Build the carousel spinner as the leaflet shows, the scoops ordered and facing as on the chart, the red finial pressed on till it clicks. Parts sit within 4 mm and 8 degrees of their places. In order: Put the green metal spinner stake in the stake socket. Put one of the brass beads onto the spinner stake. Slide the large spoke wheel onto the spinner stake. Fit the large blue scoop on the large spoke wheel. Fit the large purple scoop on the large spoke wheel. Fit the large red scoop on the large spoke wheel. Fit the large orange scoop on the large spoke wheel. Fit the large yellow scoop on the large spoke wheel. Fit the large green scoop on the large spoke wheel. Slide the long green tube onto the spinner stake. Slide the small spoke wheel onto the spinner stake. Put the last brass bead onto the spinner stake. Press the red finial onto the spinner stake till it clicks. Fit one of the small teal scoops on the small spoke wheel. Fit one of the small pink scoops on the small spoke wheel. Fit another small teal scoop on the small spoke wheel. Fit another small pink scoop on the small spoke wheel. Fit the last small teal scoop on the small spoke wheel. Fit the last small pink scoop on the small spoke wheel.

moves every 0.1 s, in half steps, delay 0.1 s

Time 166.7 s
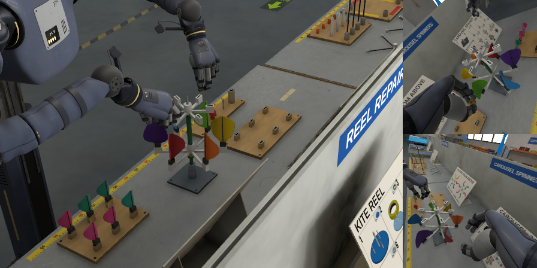C534 R463706571495591542599500512032t515523624i524571625m506571625r490540566l479539559e383672492 L488726650500600500461500592008t516465624i524443626m506442625r490458559l478459553e440679742

L479438420498514500500
L479442422498512500500
L479450426500512500500
L481456426500512500500
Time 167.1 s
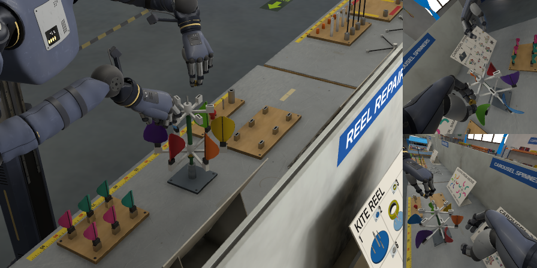C534 R463706571495591542599500512032t515523624i524571625m506571625r490540566l479539559e383672492 L483713634500600499471501596008t516465624i524443626m506442625r490458559l478459553e451686729

L483470432500510500500
L485488440500508500500
L488504458498506502500
L492512478498504500500t499495499
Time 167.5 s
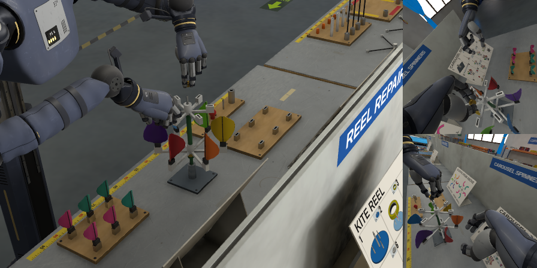C534 R463706571495591542599500512032t515523624i524571625m506571625r490540566l479539559e383672492 L480706619500600500478500598008t516465624i524443626m506442625r490458559l478459553e461690714

L496510492
hold
hold
hold
